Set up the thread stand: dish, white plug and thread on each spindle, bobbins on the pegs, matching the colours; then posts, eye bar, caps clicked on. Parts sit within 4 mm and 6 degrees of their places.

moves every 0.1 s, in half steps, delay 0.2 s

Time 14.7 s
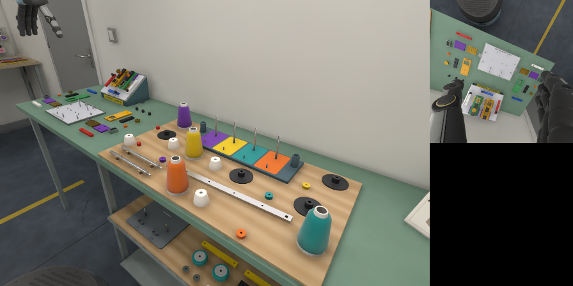C529 R307528554500600500405500532153t500408676i530590678m500590678r470590678e311389462

hold
B500500498
B500500494
B500500487
B500500480
B500500474
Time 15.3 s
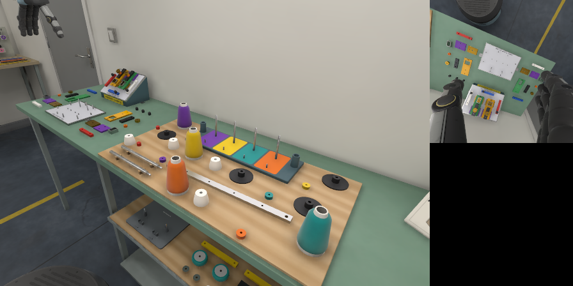C529 R309528554500600500406500533153t500408676i530590678m500590678r470590678e312389463

R503500501 B500500468
B500500462
R504500500 B500500456
B500500450
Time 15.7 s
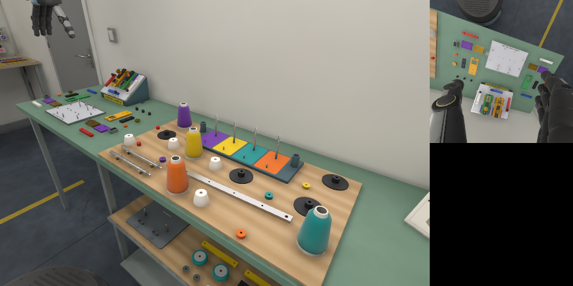C529 R324529555500600500409500540153t500408676i530590678m500590678r470590678e319389463

B500500445
B500500440
B500500435
R502498499 B500500431
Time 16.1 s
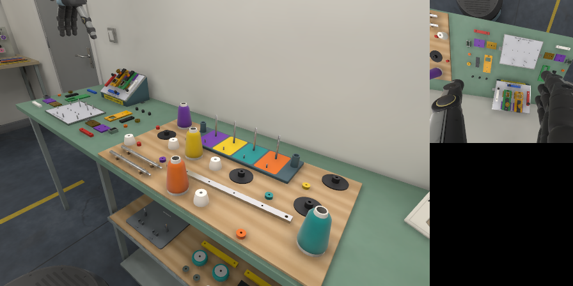C529 R353529553500600500415500553153t500408676i530590678m500590678r470590678e333389464

B500500428
B500500425
B500500421
R502500499 B500500419
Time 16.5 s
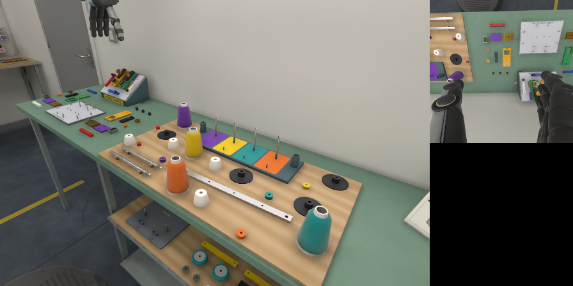C529 R390528545500600500428500569153t500408676i530590678m500590678r470590678e352389461

B500500417
B500500416
B500500415
B500500415
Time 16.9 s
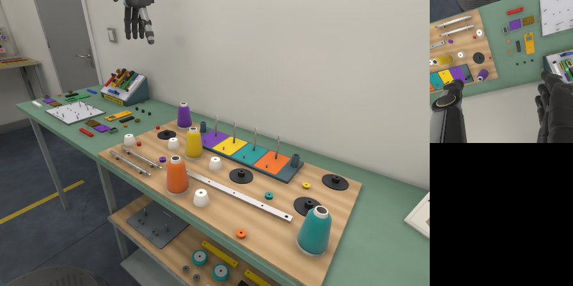C529 R431528525500600500446500584153t500408676i530590678m500590678r470590678e374389452

B500500415
B500500415
B500500417
B500500419
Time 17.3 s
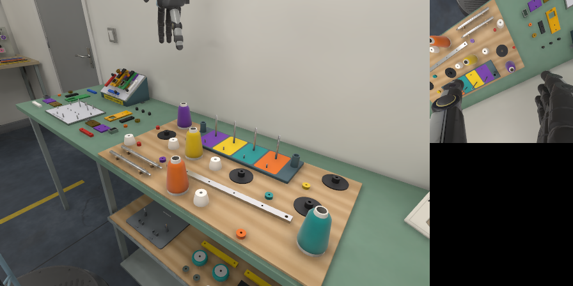C529 R467528495500600500468500595153t500408676i530590678m500590678r470590678e394389438

B500500421
B500500423
B500500427
B500500431
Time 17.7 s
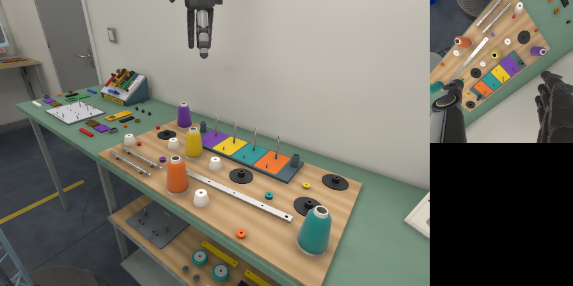C529 R493528460500600500490500600153t500408676i530590678m500590678r470590678e410389421

R498500501 B500500435
B500500439
R498500501 B500500444
B500500450
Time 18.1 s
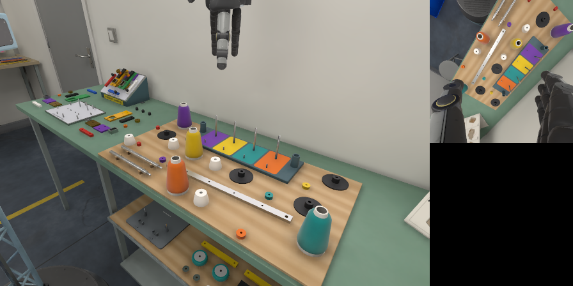C529 R509529426500600500510500600153t500408676i530590678m500590678r470590678e419389403

B500500455
B500500461
B500500467
R499500503 B500500474
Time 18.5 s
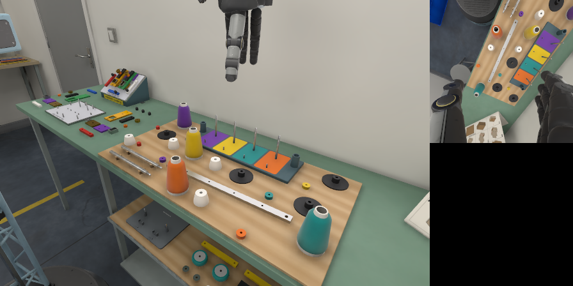C529 R515529400500600500524500597153t500408676i530590678m500590678r470590678e424389389

B500500480
B500500486
R499498503 B500500492
B505500498
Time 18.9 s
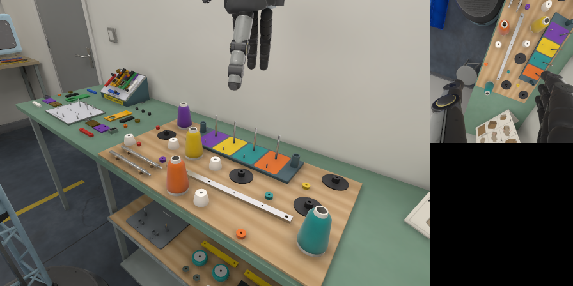C529 R517529387500600500531500595153t500408676i530590678m500590678r470590678e426389381

B516500500
R502502499 B532500501
B546500500
B556500501
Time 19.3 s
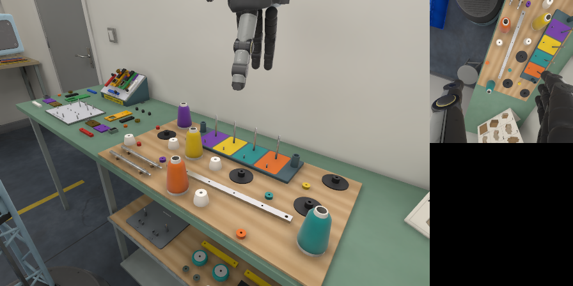C529 R521528384500600500531500595153t500408676i530590678m500590678r470590678e428389380

B559500500
B557500501
B549500500
B536500500
